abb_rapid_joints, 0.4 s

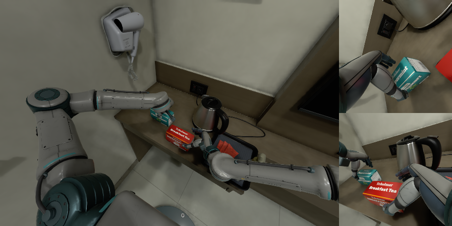R joints 106 29 50 126 -14 51 -16, 457 107 90, 7 81 -59, 100 -8 1, 88, tips 15 -4 122, 21 99 120, 4 99 123, -12 99 119, -28 98 100. L joints 116 69 53 118 26 75 -153, 551 304 94, 5 40 -91, -99 12 0, 87, tips 15 3 123, 21 -98 121, 4 -100 123, -12 -99 119, -28 -97 101. Torso joints 772. Camera 120 37 627, 59 32 -74, 47 -88 0
T_ROB_R: MoveAbsJ [106.5,28.7,50.1,125.7,-13.9,51.4,-16.0], vmax, fine, tool0;
T_ROB_R: g_MoveTo 88.1;
T_ROB_R: Set_thumb [15.1,-3.9,122.0];
T_ROB_R: Set_index [21.1,99.4,120.4];
T_ROB_R: Set_middle [4.5,99.2,122.9];
T_ROB_R: Set_ring [-12.3,99.5,119.4];
T_ROB_R: Set_little [-27.8,98.4,99.9];
T_ROB_L: MoveAbsJ [115.5,68.5,53.3,118.2,26.1,75.1,-152.8], vmax, fine, tool0;
T_ROB_L: g_MoveTo 86.7;
T_ROB_L: Set_thumb [15.1,2.6,123.0];
T_ROB_L: Set_index [21.1,-98.2,120.7];
T_ROB_L: Set_middle [4.0,-99.9,123.4];
T_ROB_L: Set_ring [-12.2,-98.8,119.3];
T_ROB_L: Set_little [-27.9,-96.7,100.9];
Set_torso [771.8];

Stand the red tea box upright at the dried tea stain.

T_ROB_R: MoveAbsJ [100.4,25.5,49.8,121.5,-19.4,53.5,-14.7], vmax, fine, tool0;
T_ROB_R: g_MoveTo 78.9;
T_ROB_R: Set_thumb [15.2,3.1,122.5];
T_ROB_R: Set_index [21.1,95.2,121.3];
T_ROB_R: Set_middle [4.5,95.3,122.8];
T_ROB_R: Set_ring [-12.3,97.3,119.4];
T_ROB_R: Set_little [-27.8,96.5,100.8];
T_ROB_L: MoveAbsJ [111.6,67.7,51.0,116.6,22.1,70.5,-147.1], vmax, fine, tool0;
T_ROB_L: g_MoveTo 77.2;
T_ROB_L: Set_thumb [15.2,-2.4,122.8];
T_ROB_L: Set_index [21.1,-94.3,122.0];
T_ROB_L: Set_middle [4.0,-97.7,122.9];
T_ROB_L: Set_ring [-12.2,-95.3,119.3];
T_ROB_L: Set_little [-27.7,-94.3,102.0];
